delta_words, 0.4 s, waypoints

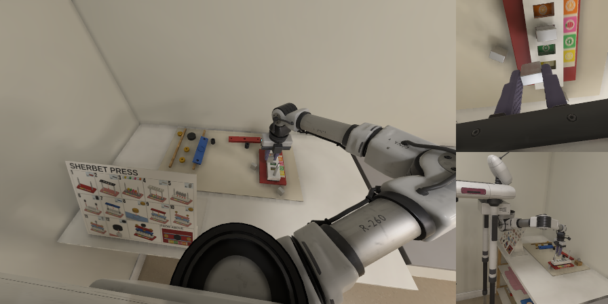R 186 544 429, 0 100 0, 100 0 -1, 26. Base. Head 7 50. Camera 1461, 0 77 64, 100 0 0

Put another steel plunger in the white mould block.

R right 23 down 22 near 19 cw 5 close 26 B500500500
